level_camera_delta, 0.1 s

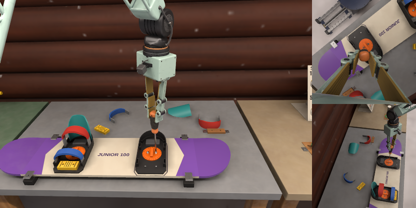R -19 468 715, -5 100 -4, -68 -1 73, 32. Camera 717, -2 51 86, 100 3 0

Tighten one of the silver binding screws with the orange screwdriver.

R499504499500499500485
